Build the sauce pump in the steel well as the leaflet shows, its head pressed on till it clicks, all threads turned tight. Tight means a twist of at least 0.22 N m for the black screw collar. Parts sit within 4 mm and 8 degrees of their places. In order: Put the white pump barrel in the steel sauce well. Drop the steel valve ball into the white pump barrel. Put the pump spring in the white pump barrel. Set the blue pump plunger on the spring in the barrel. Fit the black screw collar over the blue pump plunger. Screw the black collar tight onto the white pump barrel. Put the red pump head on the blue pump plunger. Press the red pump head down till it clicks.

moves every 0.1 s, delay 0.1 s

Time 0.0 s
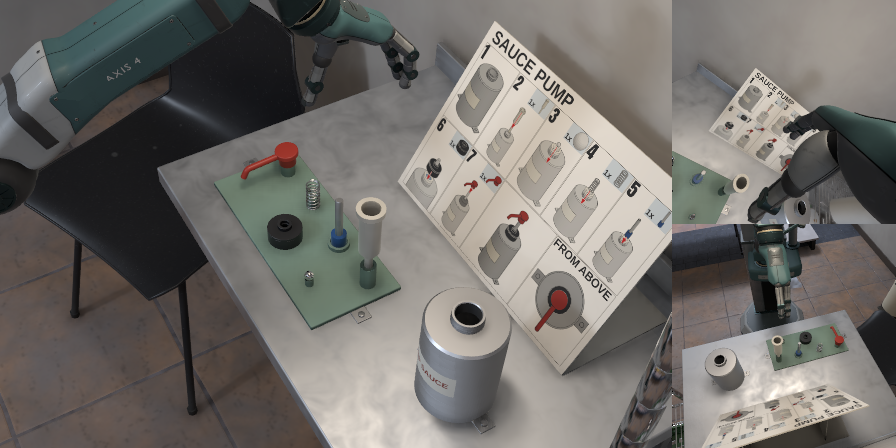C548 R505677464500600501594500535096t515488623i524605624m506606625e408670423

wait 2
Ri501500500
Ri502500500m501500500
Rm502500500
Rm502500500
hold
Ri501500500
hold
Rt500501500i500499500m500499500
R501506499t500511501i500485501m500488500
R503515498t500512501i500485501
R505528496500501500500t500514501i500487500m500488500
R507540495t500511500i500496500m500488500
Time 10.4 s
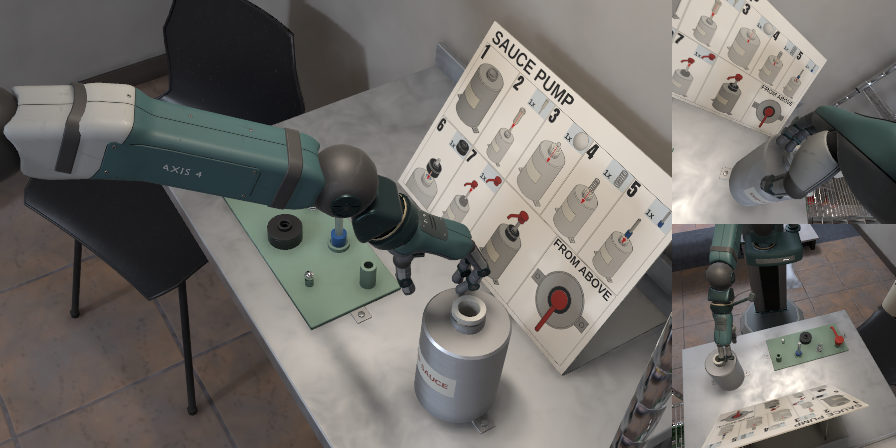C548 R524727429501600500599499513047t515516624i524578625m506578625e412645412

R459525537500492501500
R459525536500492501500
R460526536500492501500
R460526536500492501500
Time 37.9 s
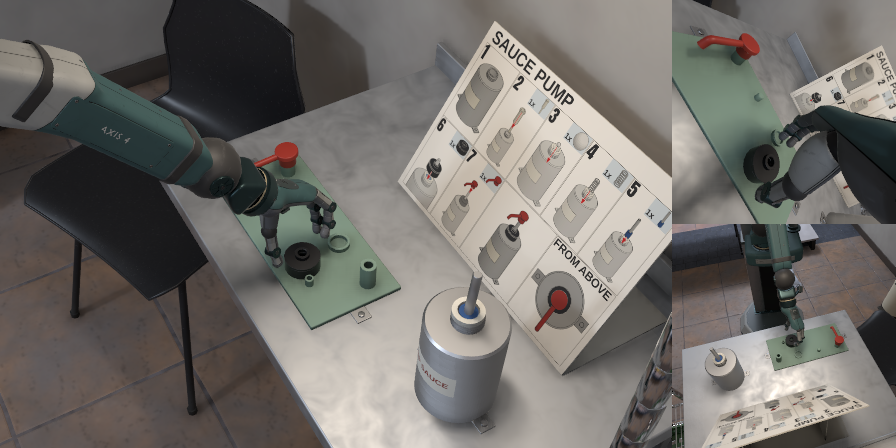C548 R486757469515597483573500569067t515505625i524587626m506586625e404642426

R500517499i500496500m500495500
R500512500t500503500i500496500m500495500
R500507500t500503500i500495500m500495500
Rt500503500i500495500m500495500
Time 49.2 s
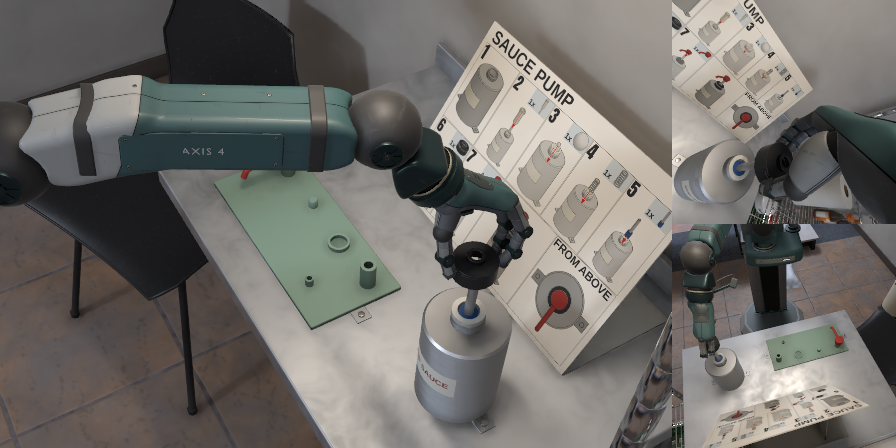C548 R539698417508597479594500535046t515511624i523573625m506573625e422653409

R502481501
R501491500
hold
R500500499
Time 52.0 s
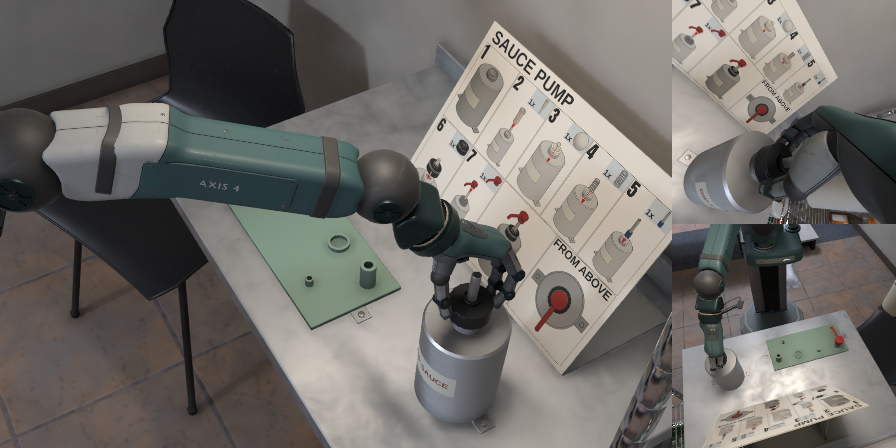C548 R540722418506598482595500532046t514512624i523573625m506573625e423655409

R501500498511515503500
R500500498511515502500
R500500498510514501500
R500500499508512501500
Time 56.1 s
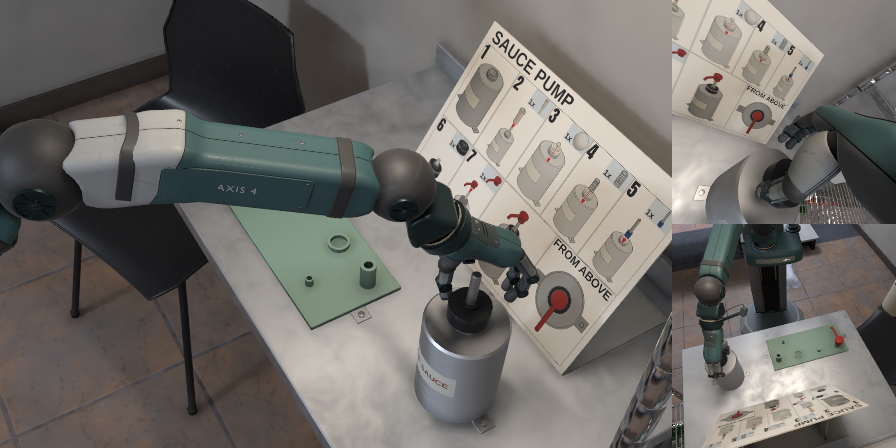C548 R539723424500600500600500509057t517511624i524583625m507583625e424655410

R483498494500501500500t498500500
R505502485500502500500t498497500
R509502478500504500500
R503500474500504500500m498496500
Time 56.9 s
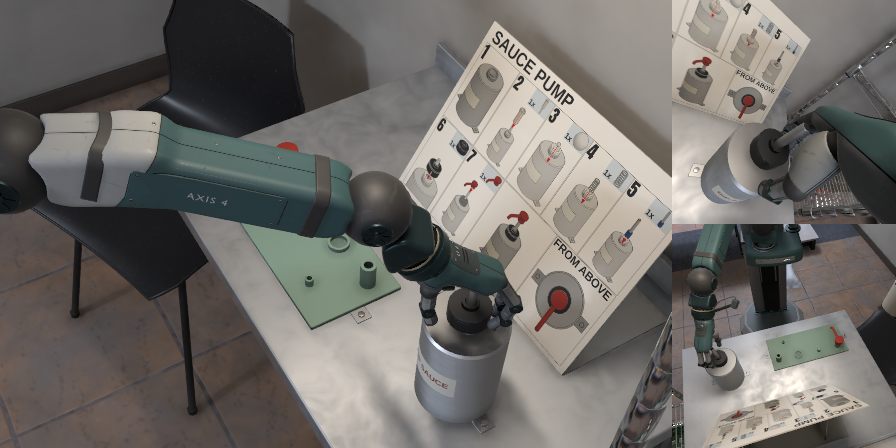C548 R535723411500600500600500501060t516510624i524589625m505582625e420651405

R526500499500500500500i499492500m501502500
R533501510500498501500i500494500
R514503515i501500500
R495499517500497499500
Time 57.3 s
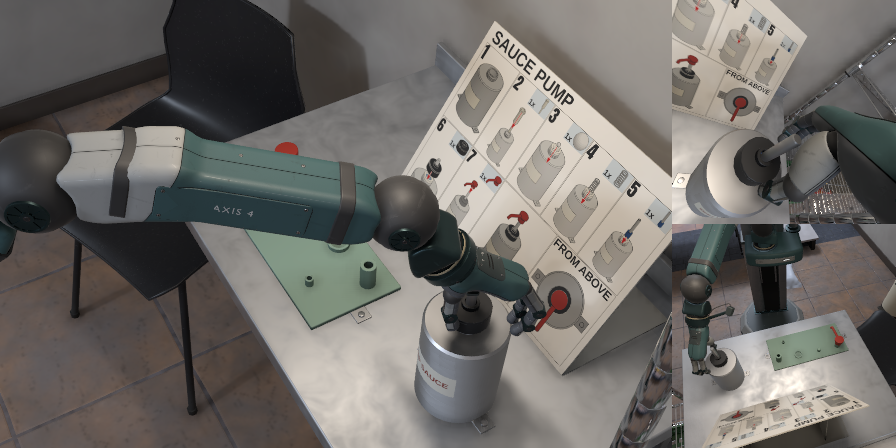C548 R543723413499600500600501503061t512506624i524581625m506583625e427659406

R492499521500497499500t504504501i500502500
R501500523500497500500t504505501
R509500521500497500500t504506501i500501500
R499500518500497499500t504508500
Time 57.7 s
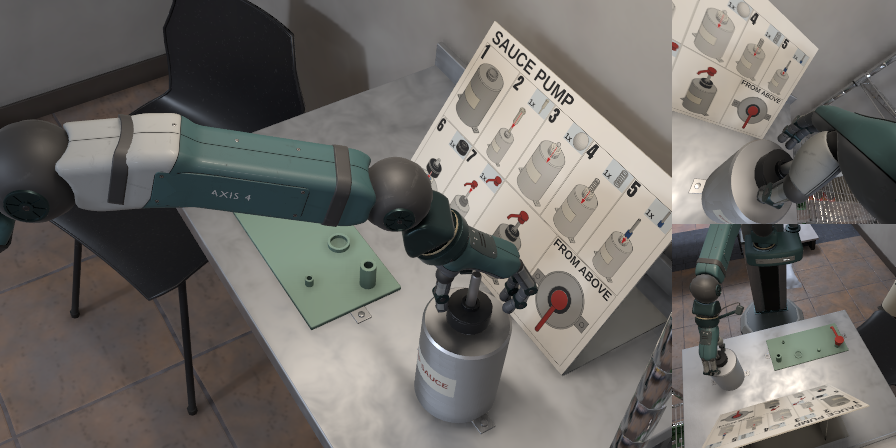C548 R543723422500600500600500508064t516504624i524583625m506583625e427659409

R474501513t502510500
R466499504500499500500
R484498494500501500500t498500500
R505501485500502501500t498498500
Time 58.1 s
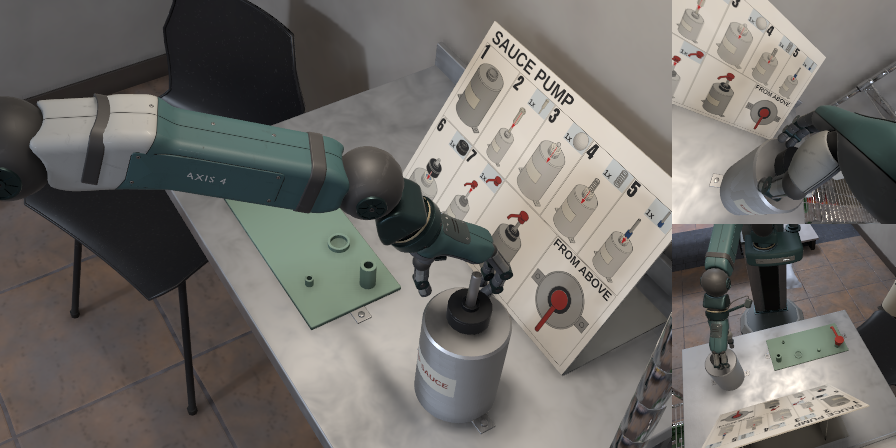C548 R534723424501600500600499509058t517513624i524583625m507588626e420651410

R509502478500504501500t498497500
R503500474500504500500m499496500
R499500474500504500500m498494499
R496501475500504500500
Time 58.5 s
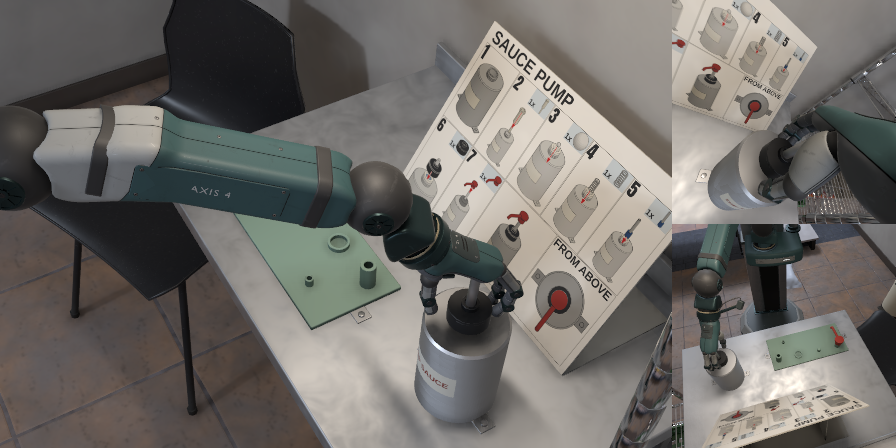C548 R537723415500600500600500504061t515510624i525588625m506586625e421652407

R490500477500504500500m499495499
R501500486i498493500m501500500
R526500499500500501500i499492501m501502501
R533502510500498501500i499493501
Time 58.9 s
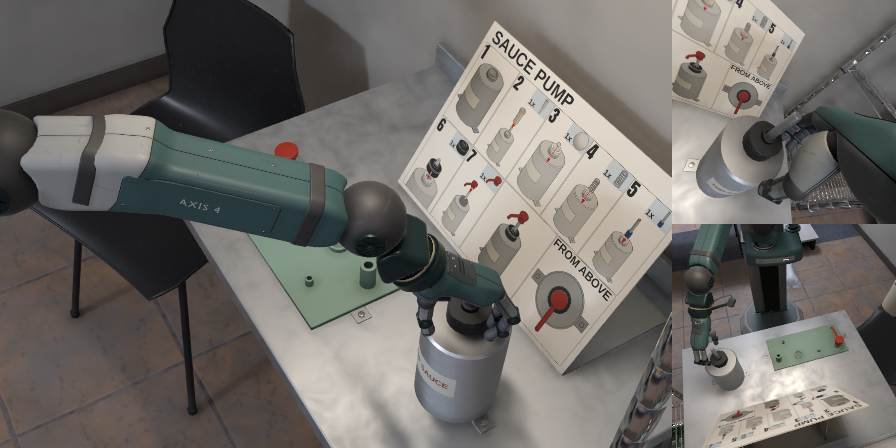C548 R541723411500600500600500501058t515510624i523582625m506583625e423655405

R515503515500498500500i500499500
R495499517500497499500i500502500
R492498522500497499500
R501500523500497500500t504504501
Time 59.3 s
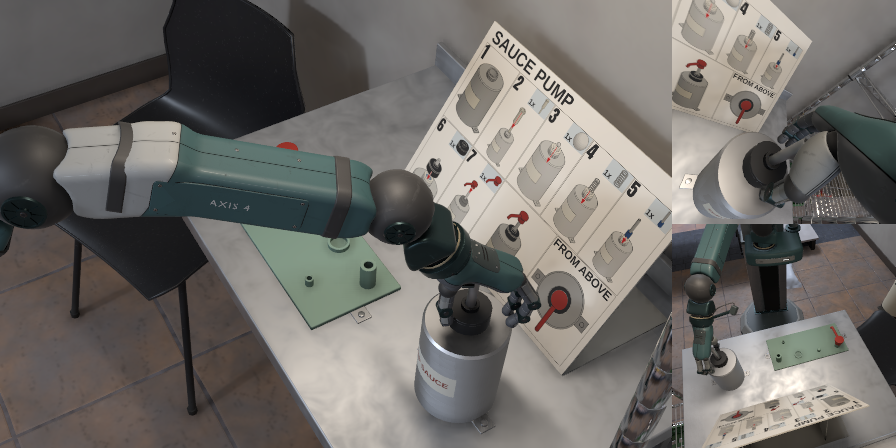C548 R541723417500600500600500505062t512506624i523583626m506584626e426657408

R508500521500497500500t505506501
R498500517500497500500
R474501513t503510500
R467500504t500507500
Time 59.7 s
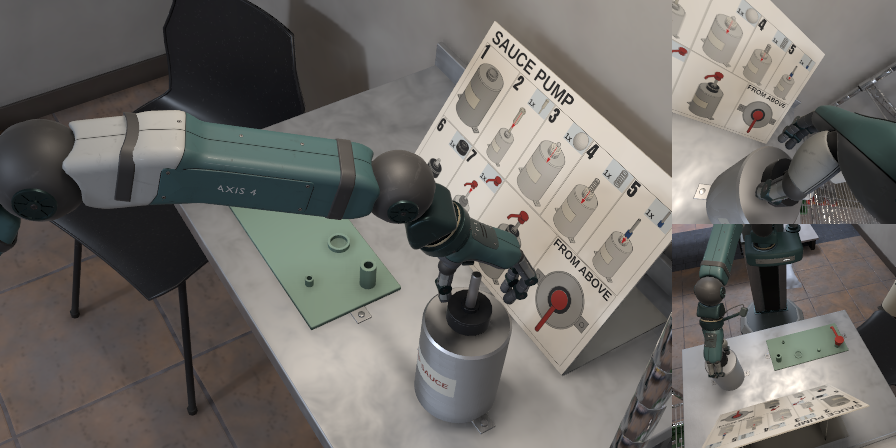C548 R539724424499600500600501509058t517511625i523584626m506584626e424655410

R484498494500501499500t499500500
R505501485500502500500t498497500
R509501478500504501500m499495499
R503500475500504501500m499495499
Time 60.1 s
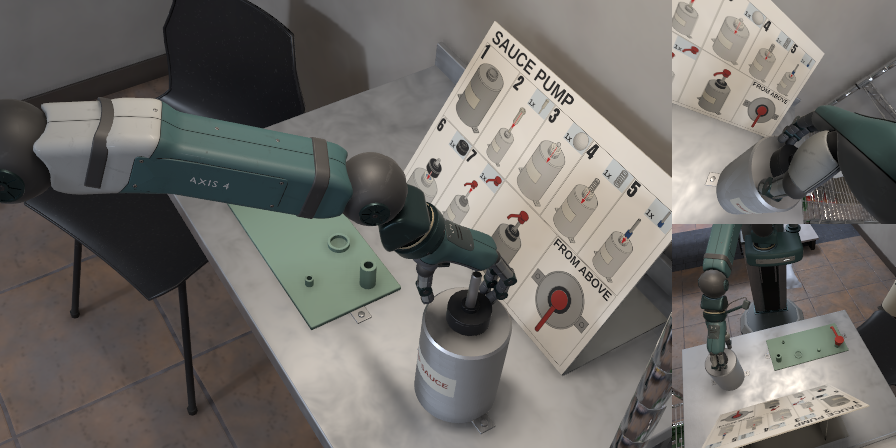C548 R537724420500600500600500507060t516511625i523584626m508588626e421652408

R500500475500504500500m498494499
R496500475500504500500i500497500m498493499
R490500477500504500500m499494500
R494500486i500493500m500500501
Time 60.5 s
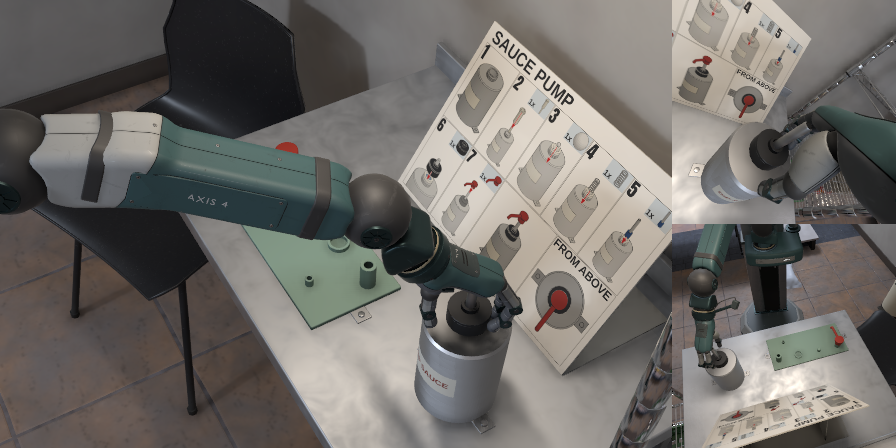C548 R535724411500600500600500502060t515510625i524589625m506581625e420651405

R508500499500500500500i500492500m501502501
R516501506i500492499m501503500
R512500505i500495500
Ri500499500
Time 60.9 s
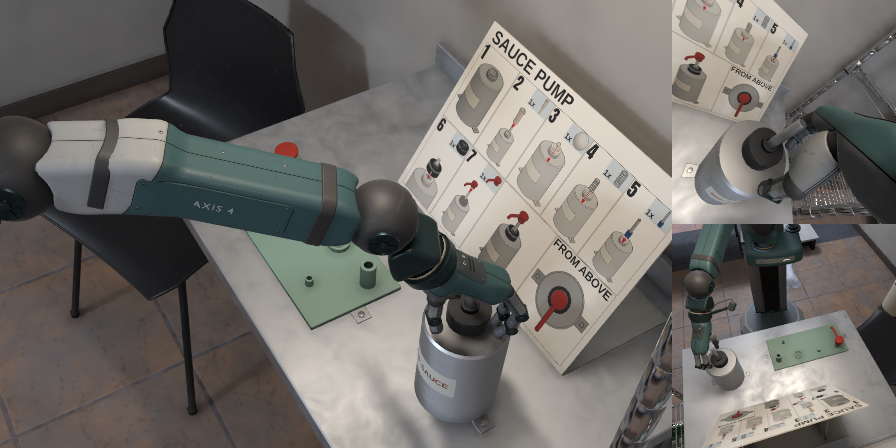C548 R539724411500600500600500502057t515510625i524581625m506584625e423654405

Ri500502501
Ri500503500
R506501500
R517501500
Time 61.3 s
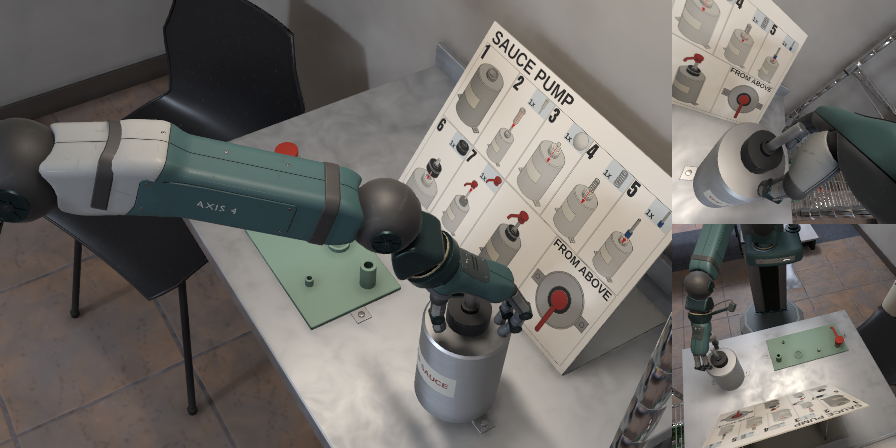C548 R540724411500600500600500502059t515510625i524583625m507584625e424655405

R517501504500499500500
R503501510500498500500
R492499517500497500500t501503500
R493500522500497500500t504505500
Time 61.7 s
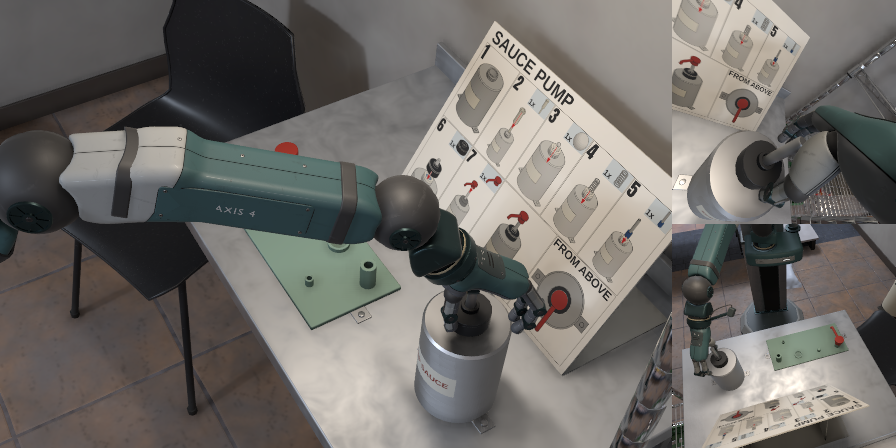C548 R542724414500600500600500504062t512507624i524583625m507584625e426658407

R501501523500497500500
R509500522500497499500t505506500
R505499515t505508500
R491499504t505512500
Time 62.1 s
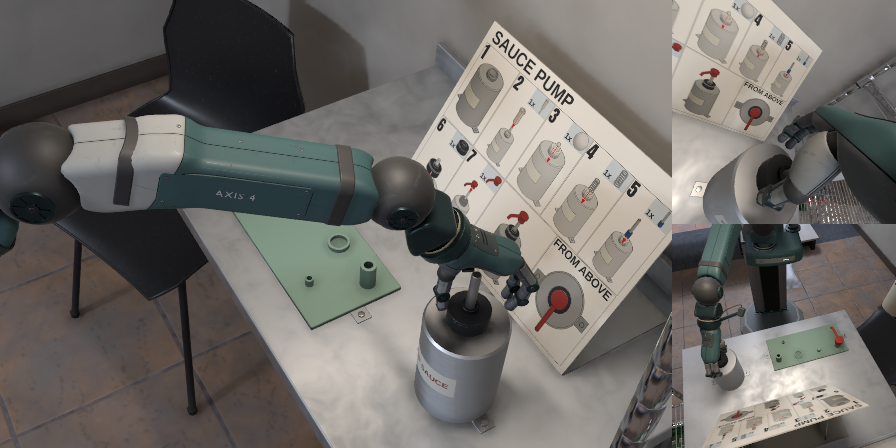C548 R543724423500600500600500508065t515504624i524583625m507584625e427659410

R483499493498498500500t503512500
R488499488494493499500t501507500
R497501490490488499500t498499500
R500501493488485498500t498496500
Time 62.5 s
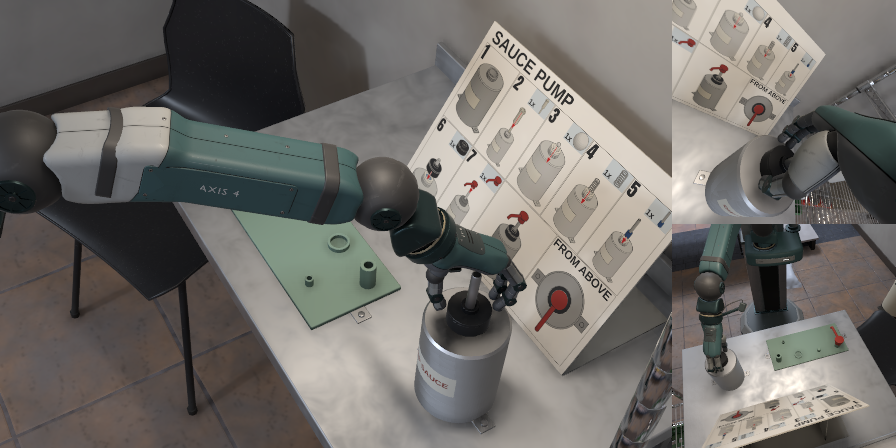C548 R539724419502600492599500517054t518514624i524583625m507584625e423655409

R499500495491488498500t497495500
hold
hold
hold
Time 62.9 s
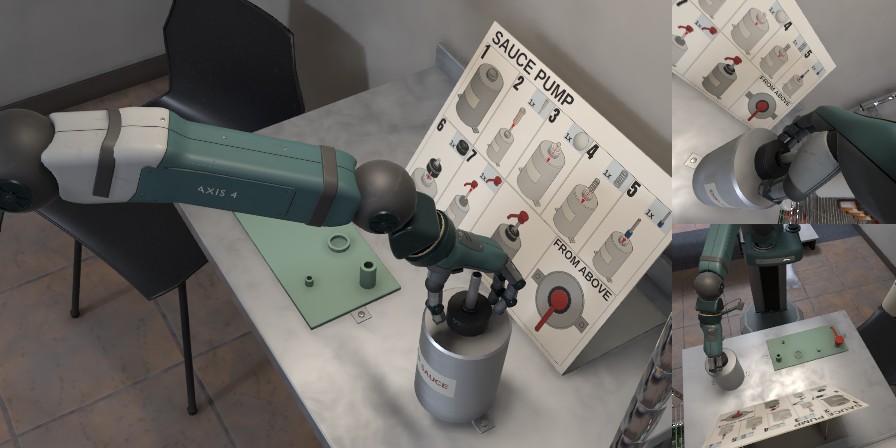C548 R539724417505599484596500527059t515510624i524583625m507584625e423654408

R500500500500500500500
Rt500506500i500495500m500495500
hold
Ri500495500m500495500
Rt500504500i500499500m500495500
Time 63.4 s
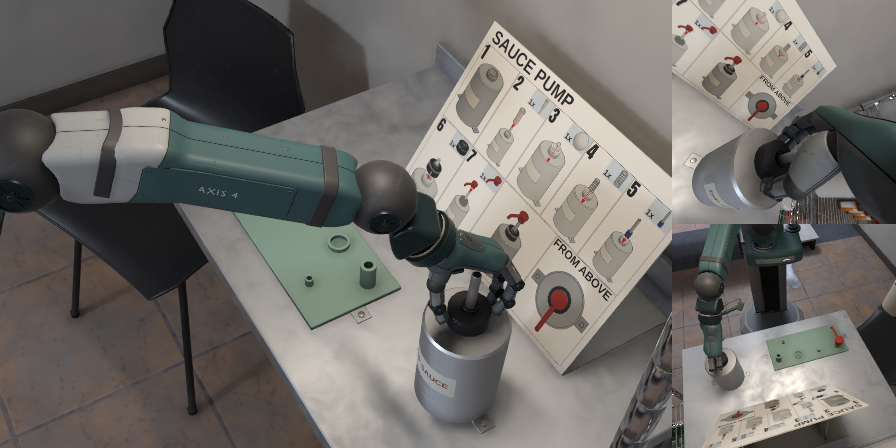C548 R539724417505599484596500527049t515515624i524579625m507579626e423654408

Rt500505500i500497500m500497500
Rt502520497i499490499m500491498
Rt503534491i498482497m499484495
Rt504538488i498480496m499482494
R500499500502503501500t504538488i498478496m499480494
R501499499506508502500
R501499498509513502500
